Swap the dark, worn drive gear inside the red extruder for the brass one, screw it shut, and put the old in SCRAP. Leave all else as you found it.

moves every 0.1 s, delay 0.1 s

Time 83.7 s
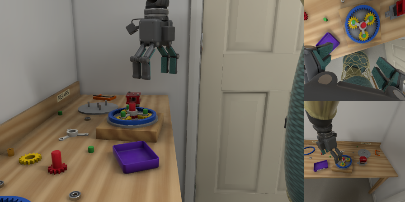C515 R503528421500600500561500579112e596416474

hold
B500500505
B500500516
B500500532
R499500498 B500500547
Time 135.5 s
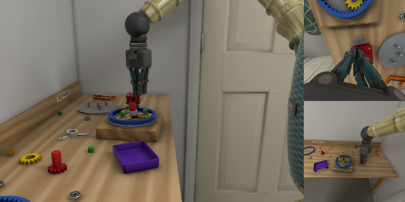C515 R489550480502600505413500549007e577425522

hold
R501501500500501500510
R502501499500508500507
R503501498500519499500
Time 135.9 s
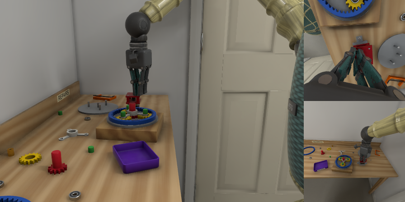C515 R489550480502600504414500550013e578426523

R504500496500537499500e495484479
R504500494500552500500e494478470
R504500493500559500500e493475464
R502500492500560500500e491475460
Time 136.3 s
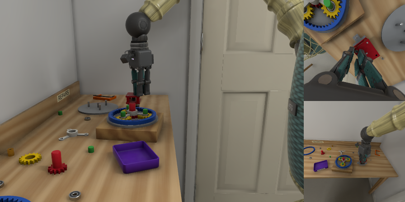C515 R490550479504600502457500590014e576419514

R500500492500560500500e490477458
R499500492500560500500e490479456
R497500493500560500500e489481455
R495500493500560500500e488483454
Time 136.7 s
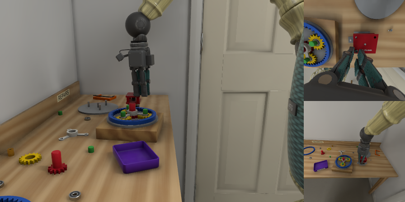C515 R490550475504600498544500590014e572409496

R493501495499560500500
R493501496499560500500
R493501498500560500500
R492501499500560500500e486494451
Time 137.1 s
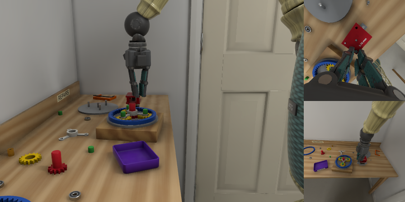C515 R487550473500600495599500510014e566401470

R492501501500560500500e486497453
R493501504500559500500e485499452
R495501505500559500500e485502450
R495501506500560500500e484505449
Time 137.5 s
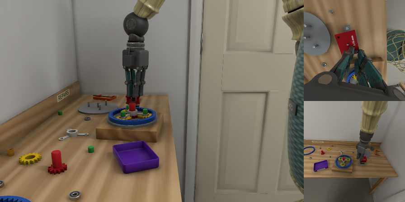C515 R484550474497600496578500437014e561401455

R497501507500560500500e483508448
R498501507500556500500e484510451
R499501504500535500500e490508469
R499501501500512500500e496503489
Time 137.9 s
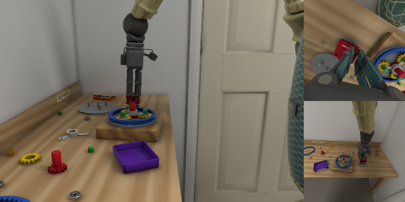C515 R483550477495600500506500400014e554404433

hold
hold
hold
R500500498500491501493
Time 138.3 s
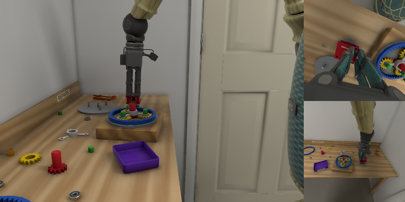C515 R483550477495600500501500400014e553405430

R501500497500480500493
R502500495500463500488
R503500493500448500500
R505500493499441500500e517492555
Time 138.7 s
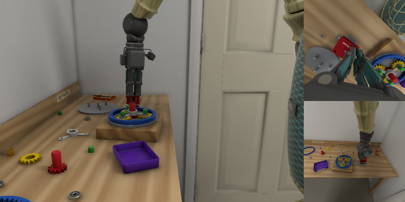C515 R483550475495600499540501408007e555403437

R506500494499439500500e517495558
R507500496499439500500e517499557
R508500497499440500500e515503555
R508500499499441499500e514505555
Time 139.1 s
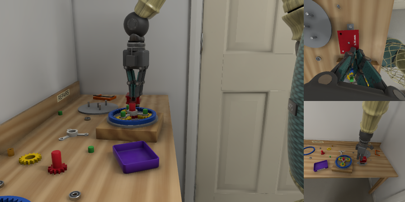C515 R486550473498600496597500475007e562400458

R508500501499441499500e513508554
R507500503499441499500e513512553
R507500504499440500500e513514552
R505500505499440500500e512517551
